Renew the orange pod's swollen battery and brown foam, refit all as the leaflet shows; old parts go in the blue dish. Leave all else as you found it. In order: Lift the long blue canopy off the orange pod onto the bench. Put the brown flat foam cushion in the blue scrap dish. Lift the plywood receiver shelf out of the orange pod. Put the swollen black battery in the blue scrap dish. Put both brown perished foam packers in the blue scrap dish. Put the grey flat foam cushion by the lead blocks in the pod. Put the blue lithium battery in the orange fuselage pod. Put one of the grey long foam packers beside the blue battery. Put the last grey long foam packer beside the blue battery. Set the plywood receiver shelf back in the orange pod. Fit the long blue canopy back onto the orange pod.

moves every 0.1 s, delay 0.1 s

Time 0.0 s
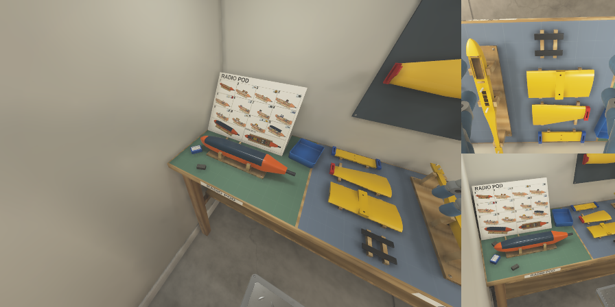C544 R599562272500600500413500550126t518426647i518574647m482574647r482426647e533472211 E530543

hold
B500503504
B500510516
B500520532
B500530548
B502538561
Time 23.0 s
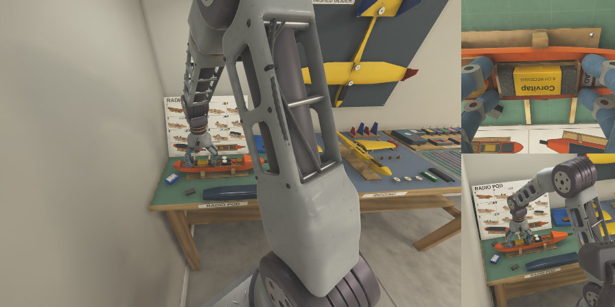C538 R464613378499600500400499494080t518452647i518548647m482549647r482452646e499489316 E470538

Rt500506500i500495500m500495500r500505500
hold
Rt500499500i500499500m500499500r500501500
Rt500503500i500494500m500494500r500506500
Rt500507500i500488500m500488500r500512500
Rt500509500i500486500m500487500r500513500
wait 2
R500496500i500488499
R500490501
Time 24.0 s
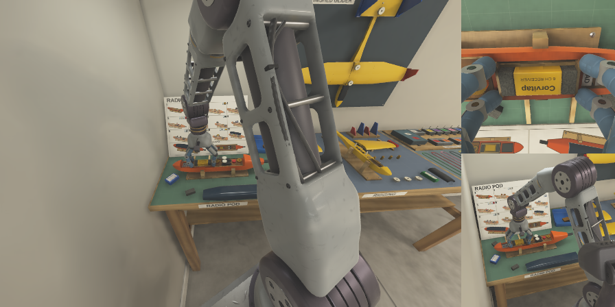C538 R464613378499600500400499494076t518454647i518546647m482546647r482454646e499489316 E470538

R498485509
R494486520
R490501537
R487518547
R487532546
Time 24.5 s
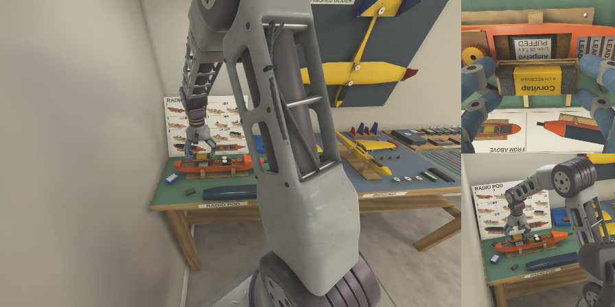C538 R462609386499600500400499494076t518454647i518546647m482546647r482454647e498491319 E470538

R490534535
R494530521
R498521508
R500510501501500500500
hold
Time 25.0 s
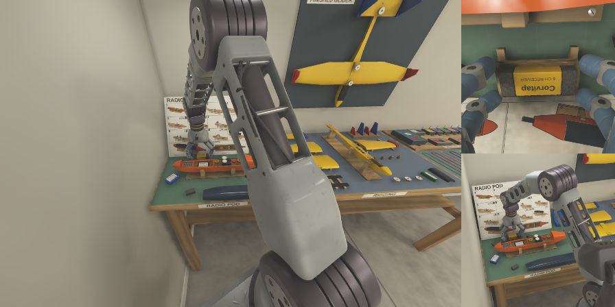C538 R458623401500600500400500494076t518454647i518546647m482546647r482454647e492504334 E470538

hold
Rt500506500i500491500m500491500r500509500
Rt500502500i500497500m500497500r500503500
Rt500499500i500501500m500501500r500499500
hold
Rt500499500i500501500m500501500r500499500
Rt500499500m500501500r500499500
Rt500497500i500503500m500503500r500497500
Rt500496500i500505500m500504500r500496500
Ri500504500
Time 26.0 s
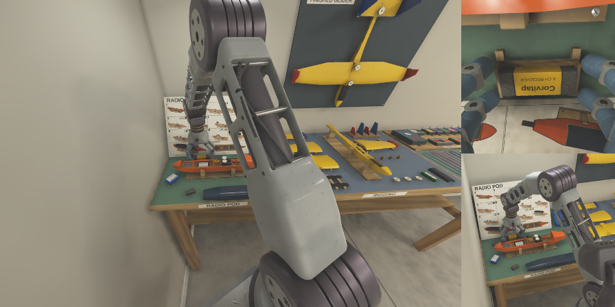C538 R458624401500600500400500494083t518450647i518549647m482549647r482451647e492504334 E470538

hold
hold
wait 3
R500491500
R500480498
R501467491500500502500
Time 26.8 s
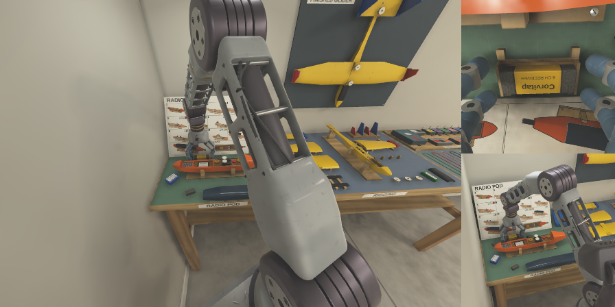C538 R458622401500600500400500494088t518448647i518552647m482552647r482448647e492504334 E470538

R503463482500500505500t500504500i500498500m500499500r500502500
R507466469499500509500t500507500i500495500m500496500r500505500
R509477460499500511500i500495500r500505500
R508489463499500510500t500502500i500495500m500495500r500505500
R506497473499500507500i500496500m500495500r500504500
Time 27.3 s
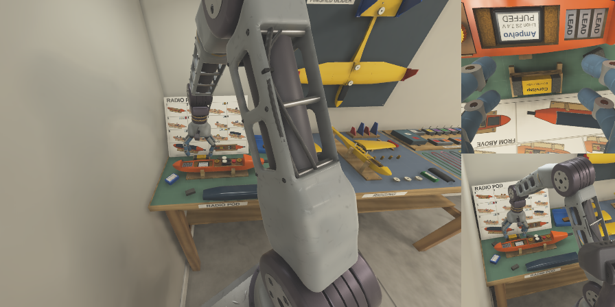C538 R460607388487599500401487494077t518454647i518548646m482548647r482453647e500491321 E470538

R503501487499500504500t500501500
Rm500498500
Ri500494500m500495500r500506500
Rt500499500i500499500m500499500r500501500
Rt500501500i500501500m500501500r500499500
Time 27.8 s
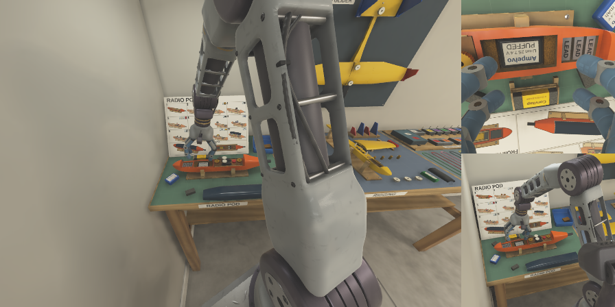C538 R461607383482598499402482494071t518455647i518542646m482543647r482458647e503488315 E470538

R500504500
R500509500
R500514500
R500515500
R500515500
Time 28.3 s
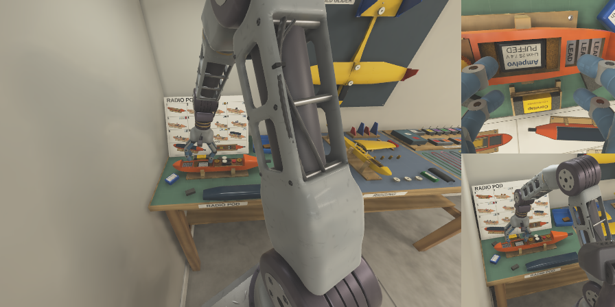C538 R461611383482598499402482494072t518456647i518544646m482544647r482456647e503489317 E470538

R500514500
R499514500t500499500
R498515500
R495514499
R492513498t500498501
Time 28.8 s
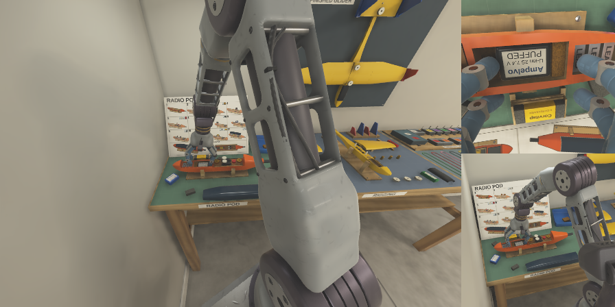C538 R461616383484599499401484494071t519457646i518544646m482544647r482456647e501491320 E470538

R488512498
R486512498
R488512498
R492511498t500508502
R496511499500500505500t500513502
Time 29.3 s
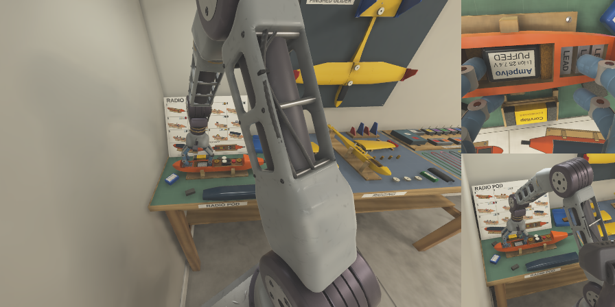C538 R457616383487599499401487494082t518445645i518543646m482544647r482456647e498492321 E470538

R497510499t500516502
Rt500518502
Rt500519502i500501501
Rt500521502
Rt500522501
Rt500524501
